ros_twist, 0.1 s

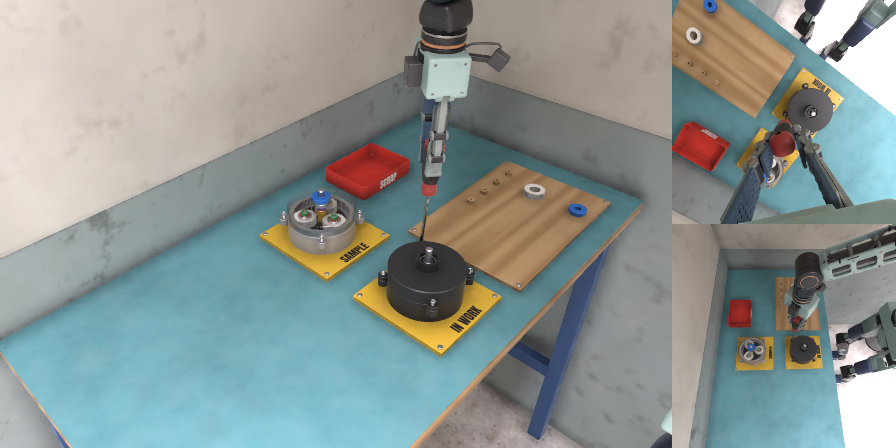R 548 31 1099, 1 0 -100, -77 64 -1, 32. Base. Camera 83 720 1583, 56 -57 -60, -72 -70 -1

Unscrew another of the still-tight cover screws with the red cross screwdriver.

twist: {linear: {x: -0.007, y: -0.005, z: -0.010}, angular: {x: 0.02, y: -0.01, z: -0.05}}
gripper: {position: 0.000}
cmd_vel: {linear: {x: 0.000, y: 0.000}, angular: {z: 0.00}}
